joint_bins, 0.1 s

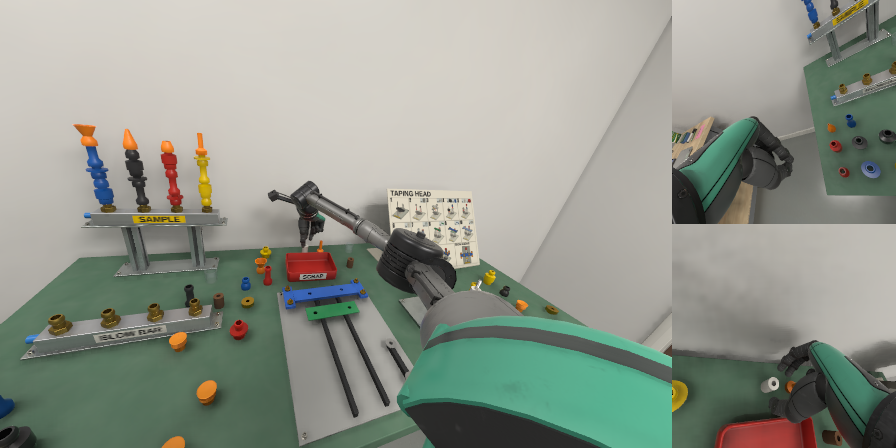R joints 85 55 -65 56 44 -76 61, 637 -566 54, 0 0 -100, 50 -87 0, 40, tips 15 19 125, 24 75 126, 6 74 125, -10 40 66, -21 39 59. L joints 125 65 -93 112 84 -75 39, 525 223 214, -1 1 -100, -99 17 1, 0, tips 12 -38 123, 19 -47 124, 6 -44 68, -10 -41 60, -22 -40 55. Torso joints 202. Base. Head -50 17. Camera 141 -71 431, 55 -73 -40, -75 -64 13

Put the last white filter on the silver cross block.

126 127 128 126 128 130 128 107 128 128 128 128 128 128 128 128 128 128 128 128 128 128 128 128 128 128 128 128 128 128 0 128 128 128 128 128 128 128 128 128 128 128 128 128 128 128 128 128 128 128 128 128
